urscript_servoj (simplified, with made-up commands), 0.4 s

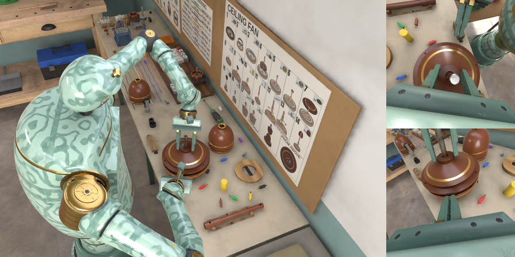R joints 75 34 -109 127 24 -37 -120, 333 50 81, 20 80 -57, 97 -25 -1, 3. L joints 113 57 -127 122 126 -52 136, 370 169 118, -14 -49 -86, -96 26 1, 49. Torso joints 313. Base. Camera 287 -738 1103, 9 71 -70, 99 -13 -1
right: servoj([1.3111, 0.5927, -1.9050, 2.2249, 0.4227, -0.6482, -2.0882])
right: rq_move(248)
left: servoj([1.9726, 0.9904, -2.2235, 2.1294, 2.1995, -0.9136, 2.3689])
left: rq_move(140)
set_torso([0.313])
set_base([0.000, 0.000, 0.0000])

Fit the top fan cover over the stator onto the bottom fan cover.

right: rq_move(240)
left: servoj([1.9536, 0.9864, -2.2271, 2.1230, 2.1796, -0.8948, 2.3664])
left: rq_move(164)
